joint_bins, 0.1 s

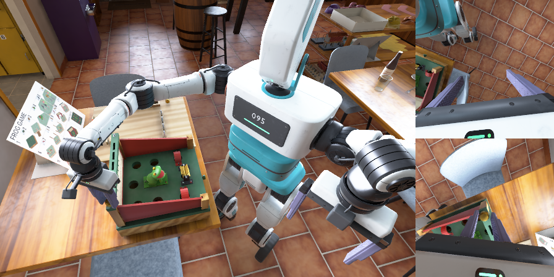R joints 92 25 -83 56 -93 98 4, 603 -218 244, 0 0 -100, 46 -89 0, 37. L joints -6 125 36 116 -47 96 -139, 319 304 419, 0 0 -100, 0 100 0, 128. Torso joints 387. Base. Camera 647 256 939, -50 -47 -73, -70 71 2

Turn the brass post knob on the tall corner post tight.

128 128 128 128 128 128 87 73 128 128 128 128 128 128 128 255 128 128 128 128
